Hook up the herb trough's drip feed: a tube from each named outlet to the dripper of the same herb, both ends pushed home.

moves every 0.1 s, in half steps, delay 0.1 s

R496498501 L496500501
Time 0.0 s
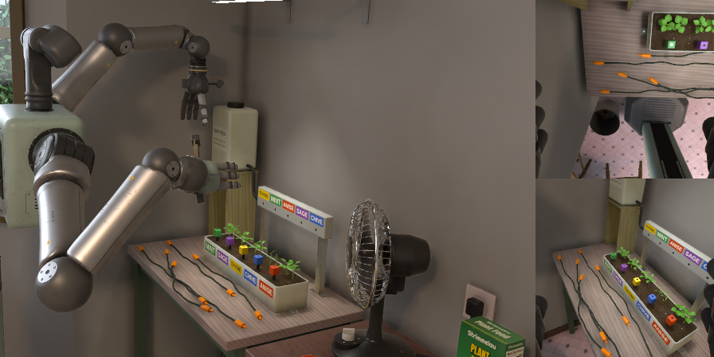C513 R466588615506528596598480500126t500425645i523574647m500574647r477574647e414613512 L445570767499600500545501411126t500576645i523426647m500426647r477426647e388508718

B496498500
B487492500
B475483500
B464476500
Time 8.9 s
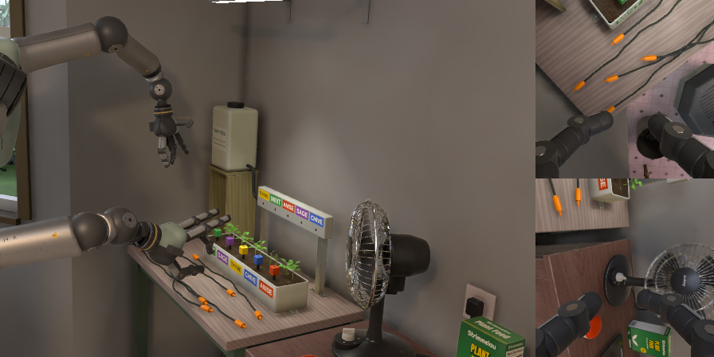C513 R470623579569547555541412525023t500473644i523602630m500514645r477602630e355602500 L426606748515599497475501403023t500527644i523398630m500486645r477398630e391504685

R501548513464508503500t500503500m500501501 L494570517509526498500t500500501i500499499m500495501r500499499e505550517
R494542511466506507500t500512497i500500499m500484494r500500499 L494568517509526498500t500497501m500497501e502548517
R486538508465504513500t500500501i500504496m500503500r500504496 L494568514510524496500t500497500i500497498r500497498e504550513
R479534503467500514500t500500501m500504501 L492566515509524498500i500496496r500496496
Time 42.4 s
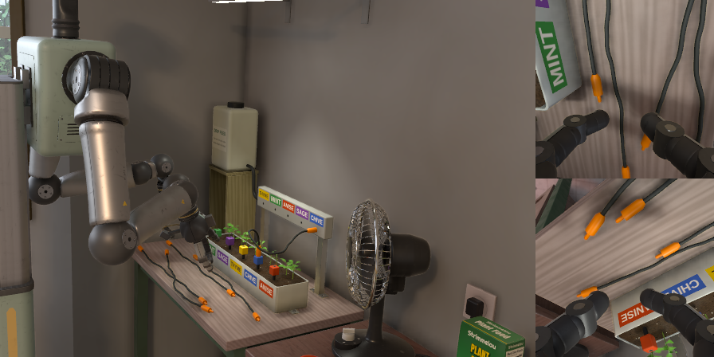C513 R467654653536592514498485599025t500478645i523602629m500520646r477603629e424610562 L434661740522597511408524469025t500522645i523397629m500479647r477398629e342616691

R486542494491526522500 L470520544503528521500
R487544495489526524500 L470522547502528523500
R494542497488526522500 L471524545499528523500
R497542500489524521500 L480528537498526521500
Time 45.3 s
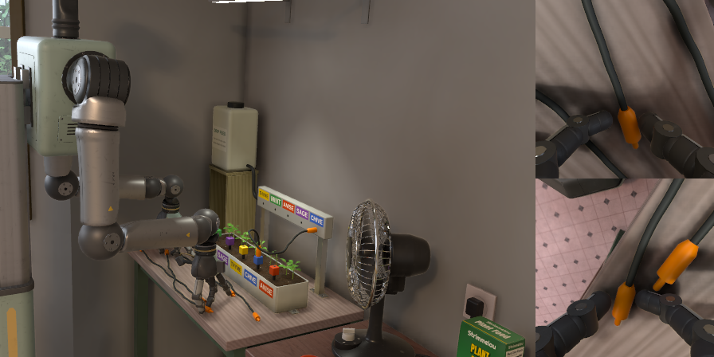C513 R466683650504600492538506592019t500479645i523603629m500516645r477602630e411616585 L424683755495600507401494514020t500520645i523401632m500482646r477398630e351616704

R494506497t500503500m500501502 Lt500497500i500497497m500501501
Rt500504500m500499502 Lt500495500m500503501r500499499
hold
Rt500504500m500499502 Lt500495500m500503501
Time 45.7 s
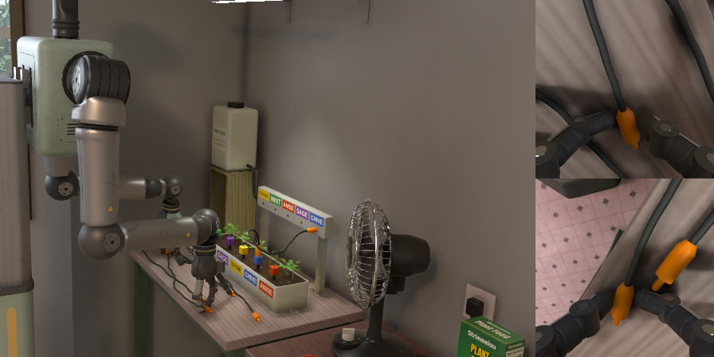C513 R466683650504600492538506592015t500482645i523603629m500515645r477602629e411616585 L425683755495600507401494514016t500518645i523398629m500484646r477398630e351616704

Rt500504501m500498502 Lt500495500m500503501
Rt500504500 Lt500498500m500503501
Rt500505498i500499501m500494498r500499501 Lt500490496i500502502m500515494r500501500
Rt500516492i500495504m500477489r500495504 Lt500479489i500506505m500531483r500503502
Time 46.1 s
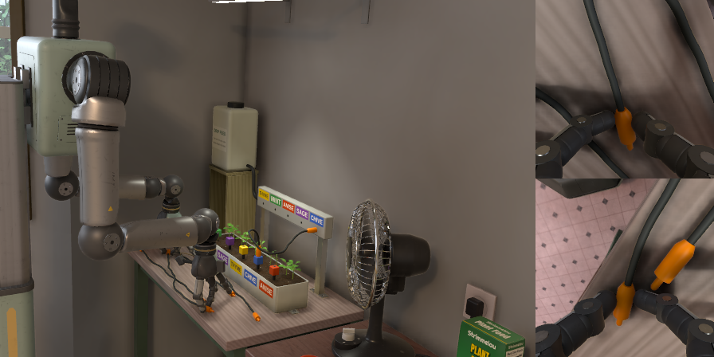C513 R466683650504600492538506592012t500484645i523603629m500514646r477603629e411616585 L425683755496600507401494514012t500515645i523398629m500485646r477399631e351616704

Rt500526485i500494505m500463476r500494505 Lt500471482m500541472r500505504
Rt500528483i500494505m500461473r500494505 Li500506505r500505504
Ri500494505m500461474r500494505 Lr500504503
Ri500494505r500494505 Lt500473484i500506505r500503502
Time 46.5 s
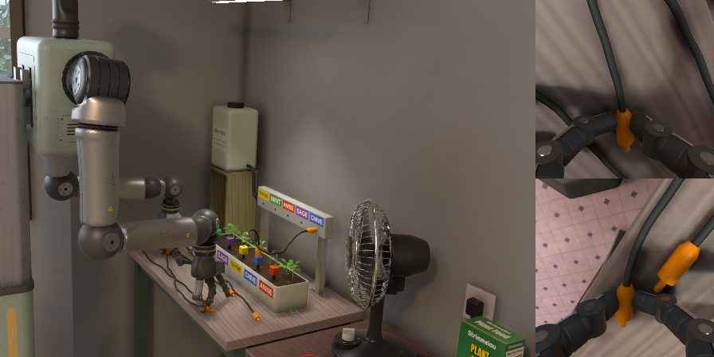C513 R466683650504600492538506592007t500487643i523597634m500512644r477597634e411616585 L424684755496600507401495514007t500512643i523399631m500488645r477408638e351616704

Ri500493505r500493505 Li500506505
Rt500527485i500493504r500494504
Li500506505r500499499
Ri500494503r500496502
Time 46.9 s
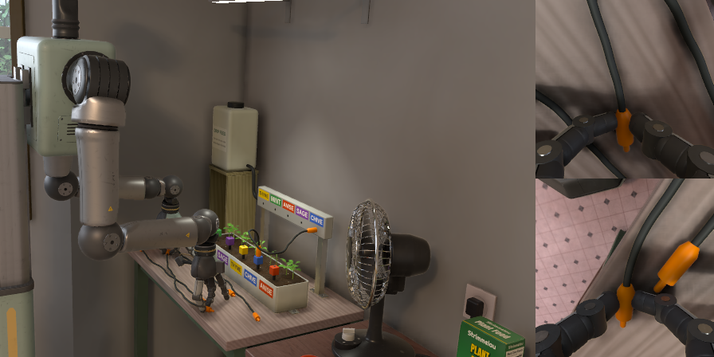C513 R466683650504600492538506592007t500487643i523589639m500512644r477589640e411616585 L424684755496600507401495514007t500512643i523400632m500488645r477413641e351616704

Ri500493504r500496502
Ri500493504r500496502 Li500507505m500540473r500497498
Ri500493504r500495502
hold
Ri500493504r500495502
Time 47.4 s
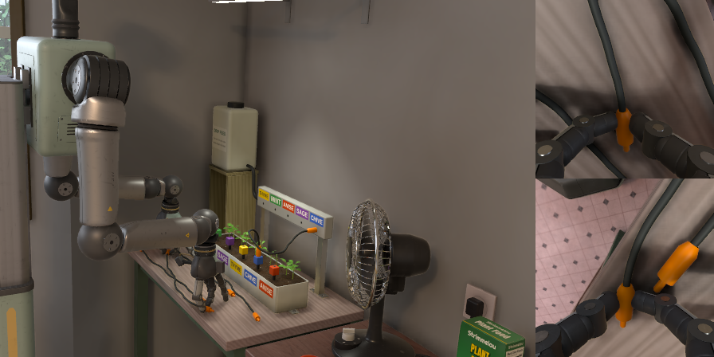C513 R466683650504600492538506592007t500487643i523587641m500512644r477583643e411616585 L424684755496600507401495514007t500512643i523401632m500488645r477415642e351616704

hold
hold
hold
R496494498 L497500500
R496482498497502500500 L497494500
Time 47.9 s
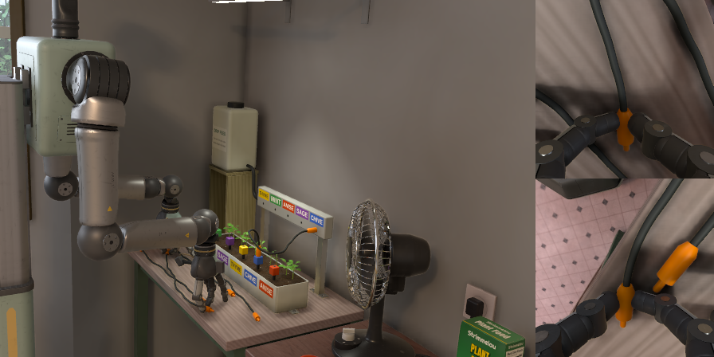C513 R466683650504600493538505592007t500487643i523586641m500512644r477580644e411616585 L424683755496600507401495514005t500512643i523402633m500489644r477414642e351616704

R493466504500504497500 L497482500i500506505
R488452508506508495500 L499470499i500507504
R481450515512516492500i500498501r500499501 L500460494501504501500i500507504
R475454517515522489500 L505456490503506500500t500474485i500507504
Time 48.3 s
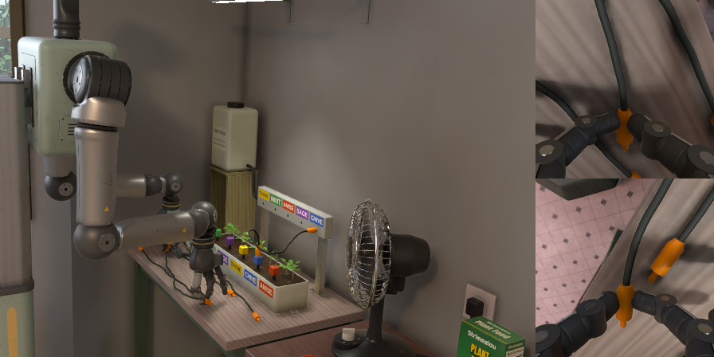C513 R465677651506600494542503591007t500487643i523581644m500512644r477579644e407616585 L424680756495600507401494514004t500511643i523408638m500489644r477414642e350616704

R474458522519526488500 L512454489504510499500i500507504
R473462524522528488500 L515452486507514499500i500507504
R473462524523526490500 L518452484507518499500i500507504
R473460524524526491500 L518450484506518497500
